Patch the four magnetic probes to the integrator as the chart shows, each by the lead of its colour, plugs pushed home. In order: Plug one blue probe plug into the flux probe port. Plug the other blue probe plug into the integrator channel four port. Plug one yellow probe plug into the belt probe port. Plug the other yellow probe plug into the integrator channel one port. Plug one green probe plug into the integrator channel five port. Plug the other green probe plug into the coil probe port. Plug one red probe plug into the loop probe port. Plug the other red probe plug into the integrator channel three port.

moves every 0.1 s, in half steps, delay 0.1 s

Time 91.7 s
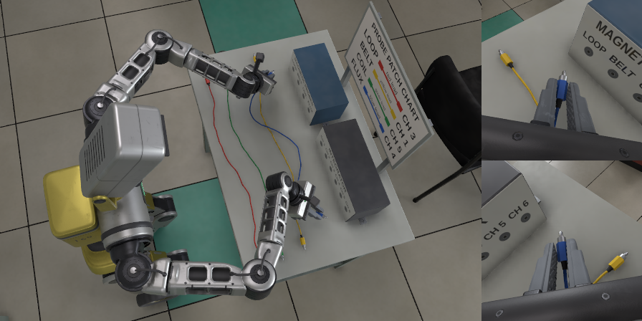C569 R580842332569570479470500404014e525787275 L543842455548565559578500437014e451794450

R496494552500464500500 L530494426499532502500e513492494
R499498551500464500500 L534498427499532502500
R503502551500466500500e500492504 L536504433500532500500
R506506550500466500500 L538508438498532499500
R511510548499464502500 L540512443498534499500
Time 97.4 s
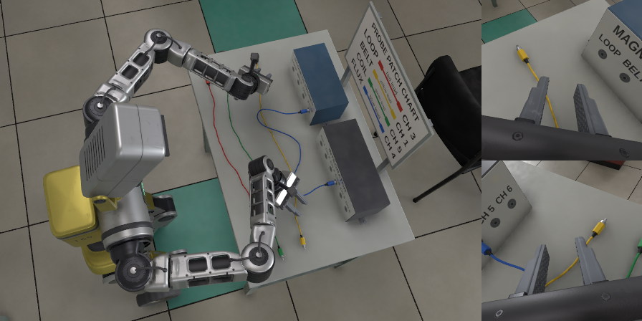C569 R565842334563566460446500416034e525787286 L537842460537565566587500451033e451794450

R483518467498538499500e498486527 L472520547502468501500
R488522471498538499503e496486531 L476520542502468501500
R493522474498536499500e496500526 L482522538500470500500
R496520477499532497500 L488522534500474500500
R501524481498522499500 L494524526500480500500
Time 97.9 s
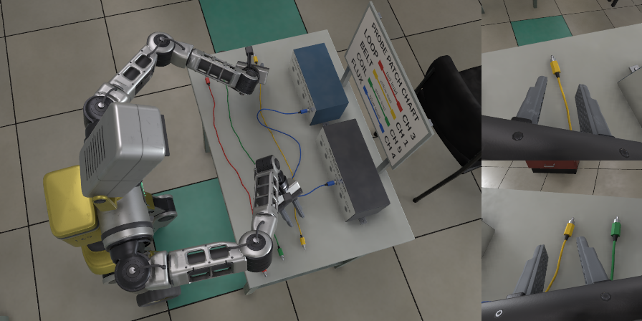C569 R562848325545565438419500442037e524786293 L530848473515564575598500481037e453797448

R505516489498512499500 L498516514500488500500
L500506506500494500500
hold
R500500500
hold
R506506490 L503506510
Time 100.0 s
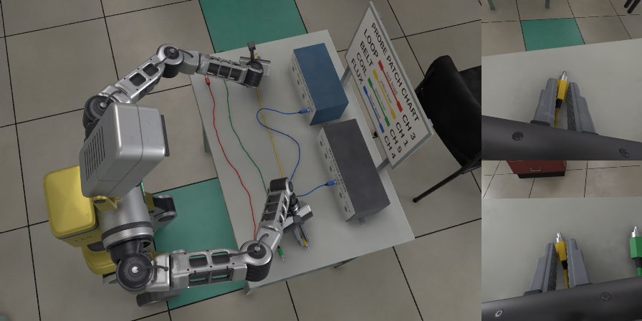C569 R570862312542564436416501446014e524794288 L532863488510564576599500487014e458803443

hold
R500502500
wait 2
R497480507 L499478493
R494458515499498502500 L497456486500502500500
R493444527500486500500 L496446479500512500500
R494446541500474500500 L498448473500524500500
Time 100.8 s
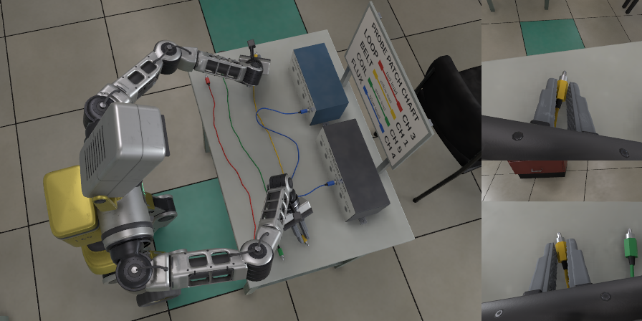C569 R569855315544565438418500442014e525789287 L531855485513564575598500483014e455800447

R496452552498468499500 L501456470500528500500
R497462561500468500500 L505464467500530500500e469474522
R496470568500468500500 L510470465500530500500
R498474573500466500500 L512474464500528500500
R500476575500466500500 L514478465500528500500
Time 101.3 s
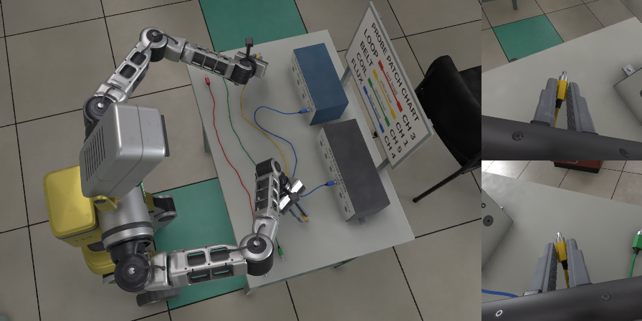C569 R568845332561564454440500420014e524782292 L533845475534564569590500456014e446794452

R498482579500466500500 L519480464500530500500
R501484582501466498500 L521486463500530500500
R503488583503468499500 L522490461500530500500
R503492583502468501500 L524492462500528500500
R502494585500466500500 L526494463498528499500
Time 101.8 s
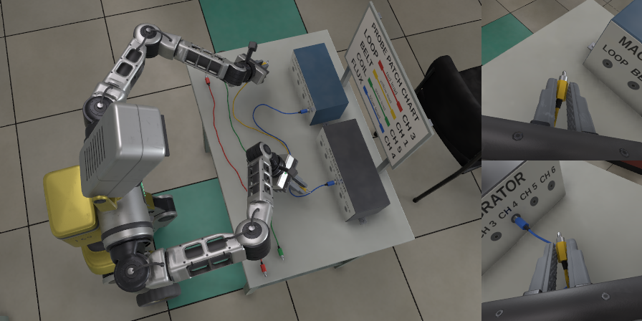C569 R568841353572564473465500406014e522780299 L538841466550564558576500435014e443792454

R505498584500466500500e487496538 L528498464498530499500
R507502583500466500500 L529500466500530500500
R509504579500466500500 L530504469500530500500
R510508575502466501500 L531508472500530500500
R514512571502466501500 L534512475500530500500
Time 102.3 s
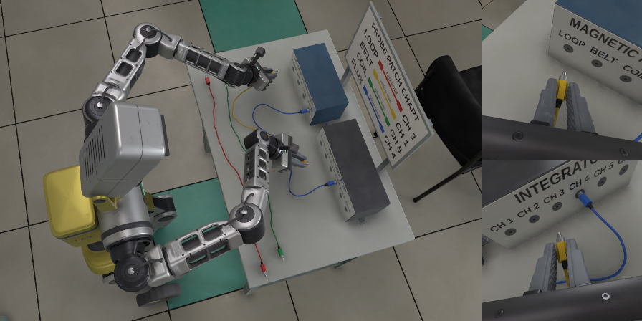C569 R570841378576565500500500400014e518782311 L547842456565564540552500414014e443792453

R517518565501468498500 L536516476500528500500
R521522556501470498500 L537522483500526500500
R524526542500474500500 L537528489500524500500
R527528528502486501500 L534528496500514500500
R524526516502496501500 L528524501
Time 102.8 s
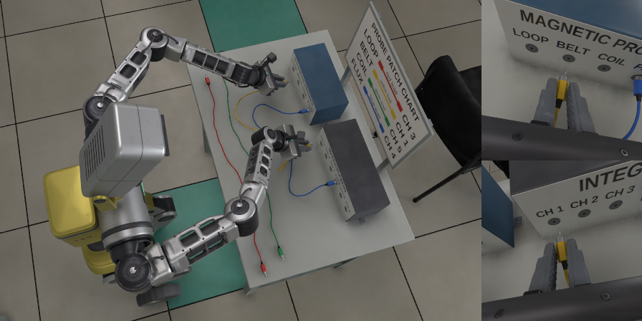C569 R575847391574564518524500403014e515787315 L557847452572565525532500405014e447794452

R515514506 L514514502
R504504500 L504504502500500500500
hold
hold
hold
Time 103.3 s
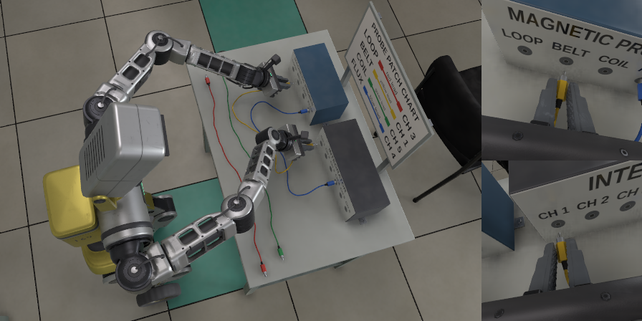C569 R578849393574564519524500403014e513791318 L559850453572565524531500405014e451795450

hold
hold
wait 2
R502502501 L502500501
R509504504500498500500 L509502504e510496496
R515508506 L517506505500502500500e514494493
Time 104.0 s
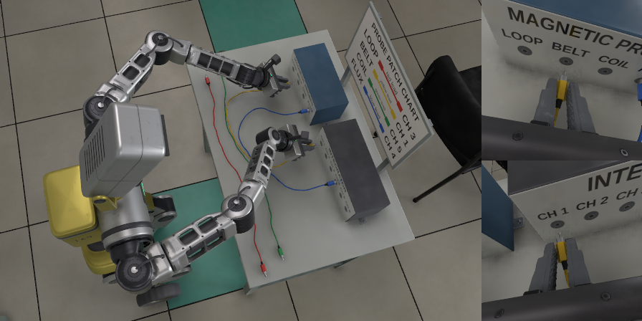C569 R578849393574564519524500403014e513791318 L560850453572565524531500405014e451795450

R517506505 L519504506
R519500506 L519502506
R519498506 L519500506
R519500506 L519500506
R525500508 L521500506
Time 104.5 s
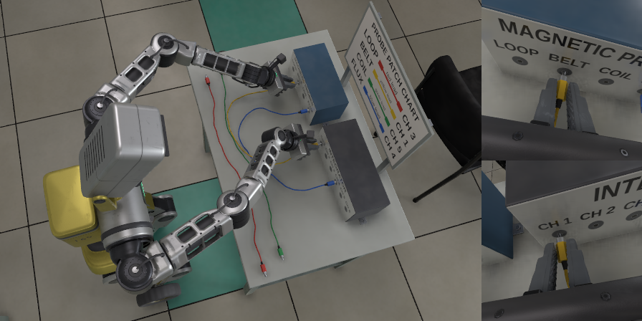C569 R583850394574565519525500403014e509795324 L564851454572565523531500405014e456795446

R527500507 L525500508
L523500507
hold
R510498502 L506500502
R503498499 L498498499
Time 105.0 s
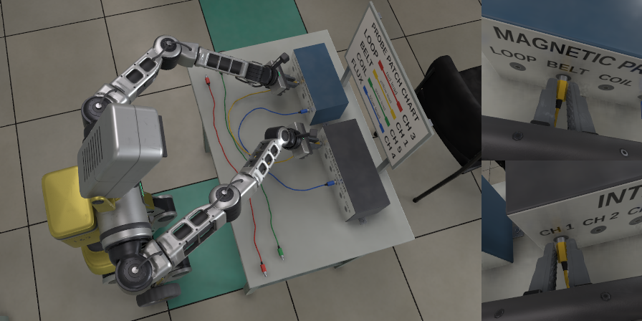C569 R584850395573566518524500403014e505797327 L566851455572566523531500405014e458795445

R501498498 L496498498
R501498498
hold
hold
R501498498500500500513 L498498499500500500513
hold
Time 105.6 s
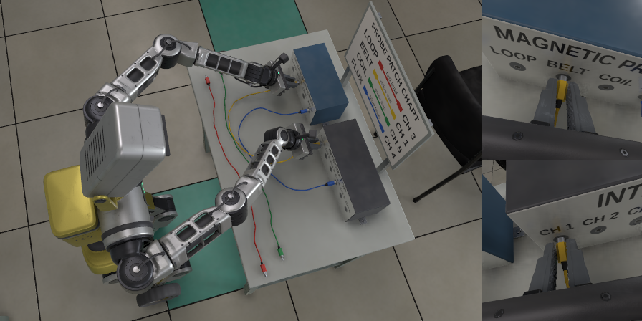C569 R584850395574565519525500403014e509795324 L566851455573565523531500405014e457795446

hold
hold
R493492497 L492492499
R478472491 L476472495
R464458472500508500500 L455458493500492500500
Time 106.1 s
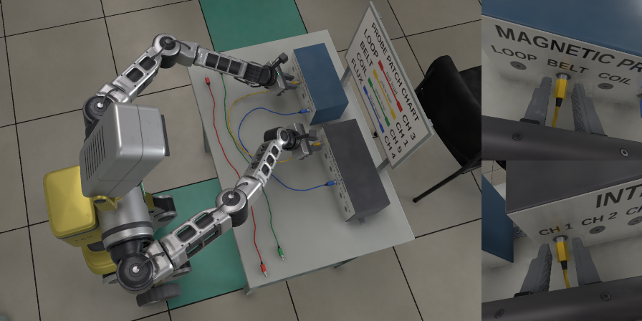C569 R583849394574565519525500403027e512791320 L564849454572565523530500405027e454794448

R449458449500524500500 L438456494499478502500
R442464431499534502503e525446460 L425464498499470502503e453482524
R442474418498536504500e521452459 L418476501499466502500e457482521
R445484406498538504500 L412486503499464502500
R445492402499538502500 L412492505497464501500
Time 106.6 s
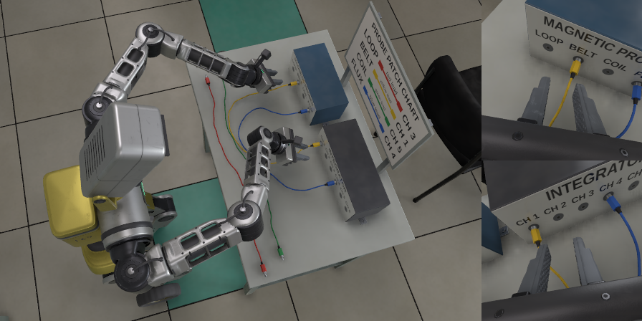C569 R570839379576565503504500400030e518780310 L547840453566565537549500413030e444790454

R446496400499538502500 L411496507497464503500
R447502396500538504500 L411500507498464504500
R452506396500538504504 L415506508498464504504
R454508395499538502500 L416510511498464504500
R455512398499538502504e509502456 L419512513499464502500
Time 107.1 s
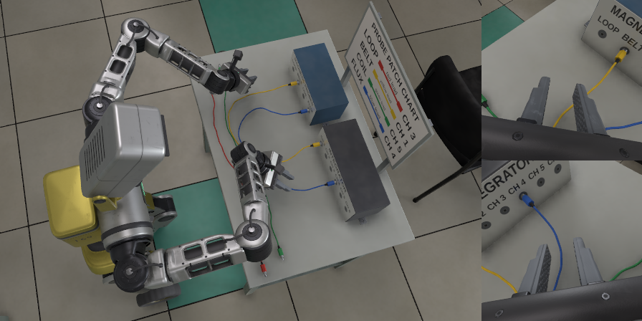C569 R556839351571567478470501405031e523776296 L523838454549567556575500434034e433790457

R458516401498538504500e507498455 L424514512499464502500
R463516405500538504500e504496463 L430520513497464503500
R468520414501538503500e504502465 L440522515497464503500
R474524425499538502500e502498473 L450524516499464502503
R483528435499538502500e501500481 L458526518499464502500
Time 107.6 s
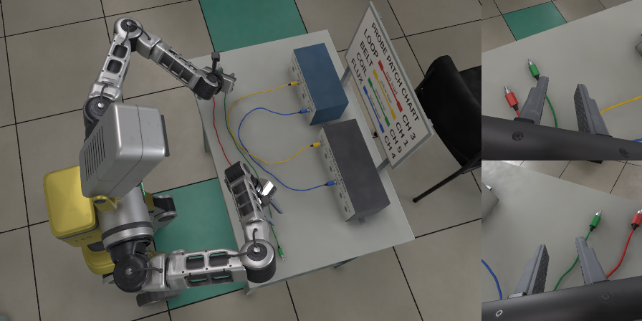C569 R545843323556569454436501423035e525776283 L502843458525569568594500466035e428792457

R492526451501534503500 L472526517497470501500
R498524467501524503500 L485524516497478501500e514500497
R502518484499514502500 L495518511500486500500e512500498
R502508494500506500500 L500508504
hold
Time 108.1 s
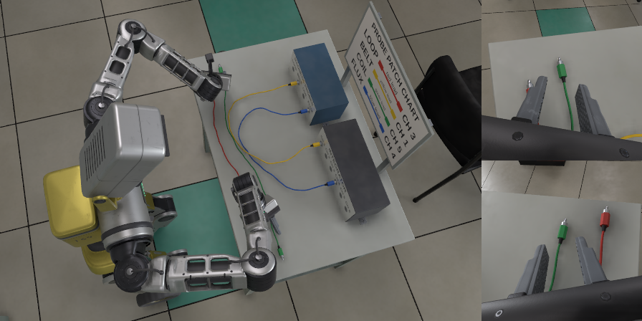C569 R544849313543569442420500440035e525778281 L496849462509569572599500487037e430793457

hold
L500500500
R507508492 L502508512
R518518477 L506518528
R526530467 L509532542499500502500
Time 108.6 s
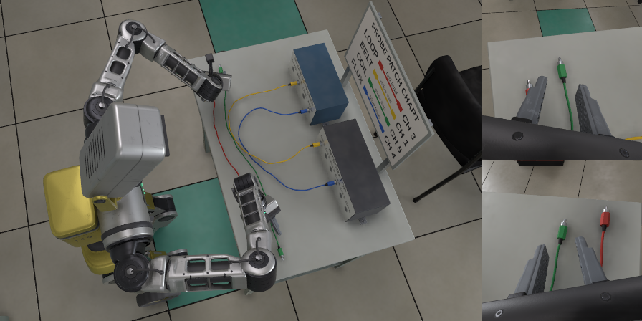C569 R545851312543570443420500440035e525779279 L497850464510569572599500487037e430793457

R530542465 L509544547
R528544468 L507546542
R518538477 L506538528
R510528487 L504528517
R505518493 L501518507
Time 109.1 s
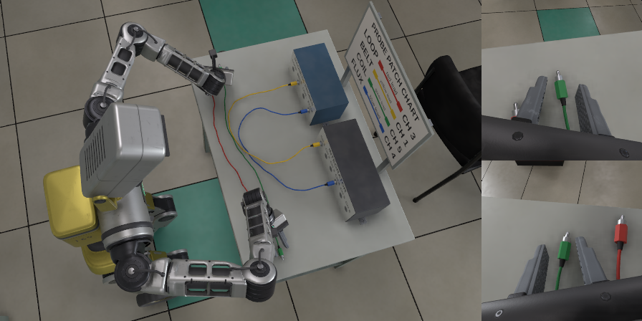C569 R551860304543569443420500440035e526783275 L499860474509569571599501487037e430796456

R503508497 L501508503
hold
hold
R500500500500500500465 L500500500500500500463
hold
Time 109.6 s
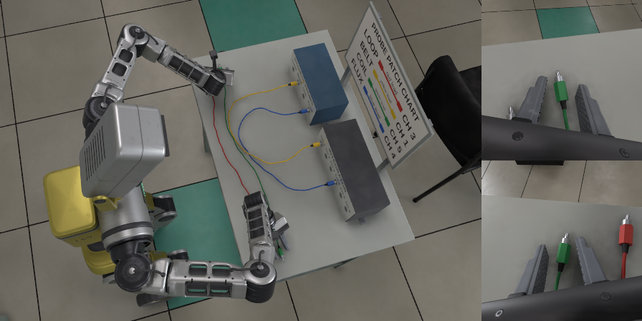C569 R552863303543569443420500440033e525785274 L499863475509570571599500487037e431797456

hold
hold
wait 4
L497502501
hold
hold
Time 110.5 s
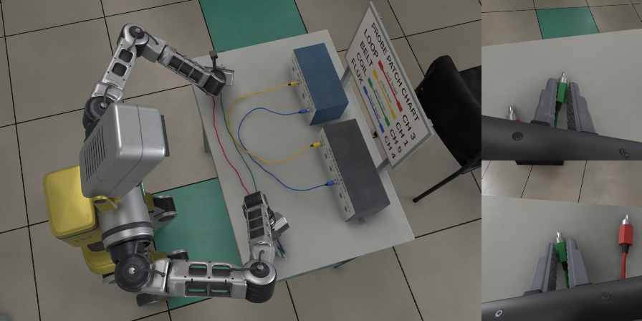C569 R552863303543569443420500440014e525785274 L499863475509569571599500487014e431797456

hold
R498478506 L500480494
R497456514500498500500 L503458486500502500500
R502444520500484500500 L515442478500514500500
R509444525500472500500 L527442470500528500500
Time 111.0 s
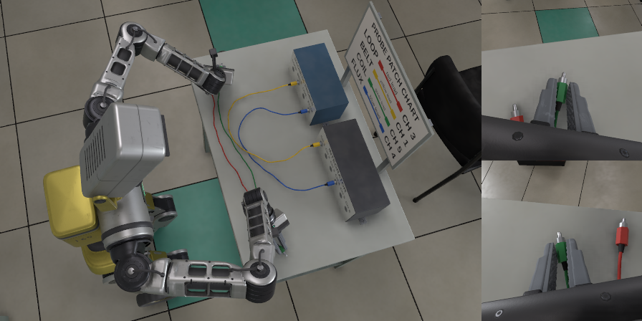C569 R552855306546570445424500435014e525780274 L500855472512570571598500482014e429794457

R517450533500466500500 L538450466500534500500
R522460537500464500500 L547460463500534500500
R529468540500466500500e497468501 L554468462500534500500e515488500
R532474543500466500500 L559474457498534499500e518488499
R535478547500464500500 L563478457499534497500e523492496
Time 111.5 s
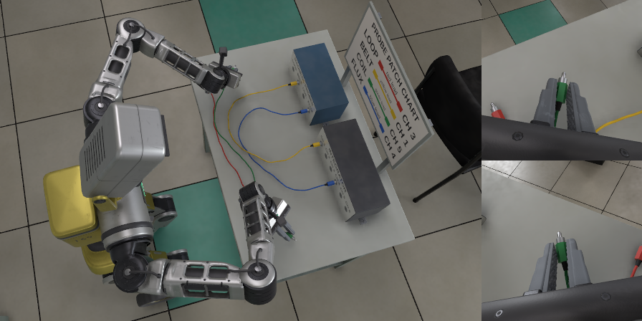C569 R558844316561570463449500414014e525771273 L513844461534570563588500452014e431791457

R539482546502464501500 L567482458501534498500
R541486547502464501500 L570486455500534500500
R541492547500464500500 L572490456500534500500
R543496548500466500500 L573494458500534500500
R543498548502466501500 L573498458500534500500
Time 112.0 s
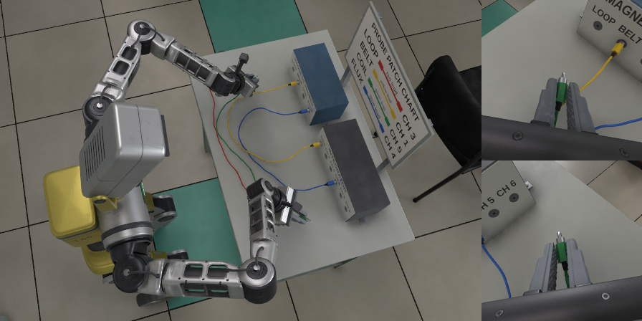C569 R570841329570570486480499402014e524769274 L533841450553570548567500426014e440791455

R546504547502464501500 L572502460500534500500
R547508543500464500500e501506503 L573508463499534497500
R545514542500464500500e501508503 L572512467499534497500
R546516540502466501500e502514505 L568518471500534500500
R545522533502470501500e503518508 L562524480500530500500
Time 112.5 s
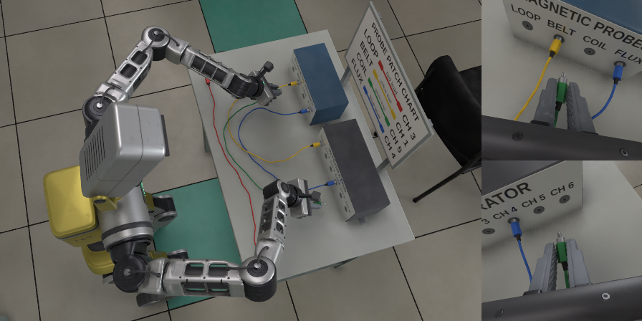C569 R581843341570571508511500401014e525771274 L552843441565570531543500410014e449792451

R543528526500474500500e504522512 L555526488500524500500
R536528519500484500500 L542528498500514500500
R526526511 L529526503
R513514505 L516514504
R504504502
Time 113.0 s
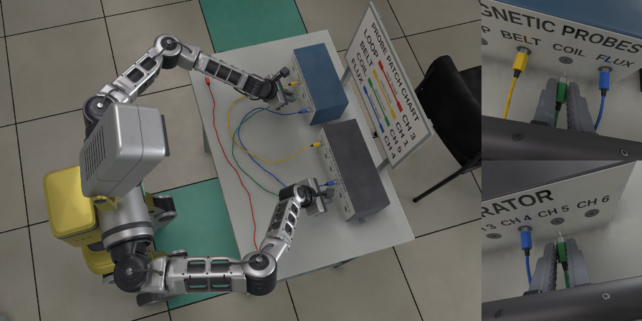C569 R591849346568571519527500404014e525777278 L564850439568570521529500404014e458795446

hold
hold
R510506502 L507504503500502500500
R519508506 L517508505
R521506506 L522508505
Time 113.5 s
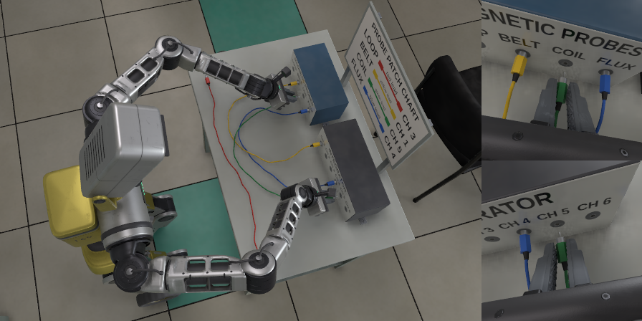C569 R593850347568571518526500404014e525778279 L565850440569570520528500404014e459795445

R517502505 L520502504
R517500505501500498500 L517498505e513494490
R519500506 L519498508e515494489
R524500505 L523500507e519498486
R527500507 L525500508
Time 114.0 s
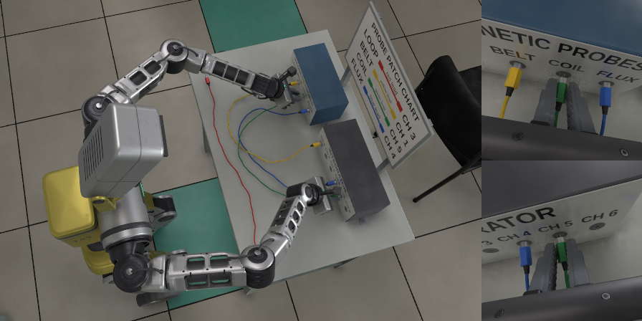C569 R597850348568571518526500403014e525781283 L570851441568571520528500404014e464795441

R526500506 L523500507
hold
R508498501 L506500502
R500498500 L498500499
R498498499 L496498498
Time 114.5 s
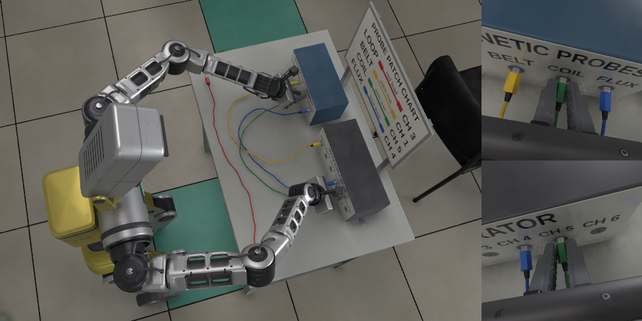C569 R598851348568571519526500404014e525781283 L571851441568570520528500404014e464795441

hold
hold
R500498500500500500513 L498498499500500500513
hold
hold
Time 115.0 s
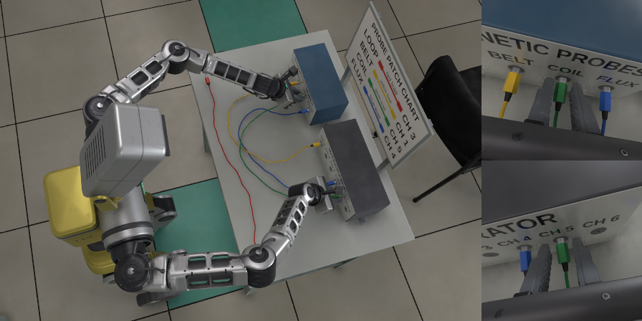C569 R598850348568571519526500404027e525780283 L571851441569570520528500404027e464795441

hold
R496498498 L496498500
R485482494 L484482498
R468464487500502500500e498462473 L467464495500498500500
R451456478500514500500e496454472 L444458495500486500500
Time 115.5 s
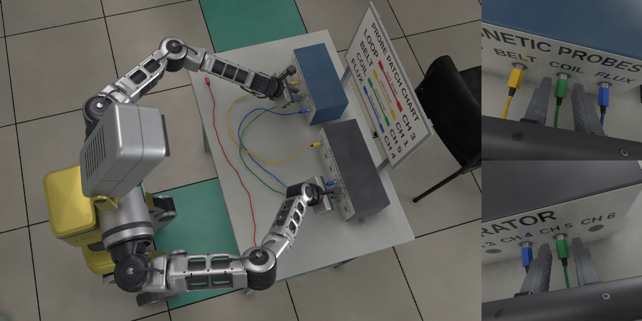C569 R594846347568570518526500403027e525776280 L567847440569570521529500404027e460793444

R436462467499526502500e495460474 L427462498497474501500
R427472462499532502500e493466474 L418470501499468502500
R426480455499534502503e494472483 L410480502499466502503
R423486451499534502500 L407486505499466502500
R419490450499534502500 L404490508498466504500
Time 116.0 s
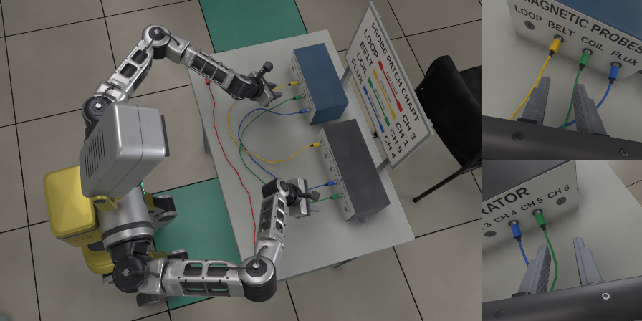C569 R574839336570571499498500400030e524767273 L543839440560570539555500416030e447790452

R420496448499534502500 L401496510498466504500
R420500446499534502503e497490492 L403500510499464502503
R422502447499536502500e498492495 L402504512499464502500e462494513
R423506445501536503500e499498497 L404508513498466504500
R425508446501534503500 L408508514497466503500
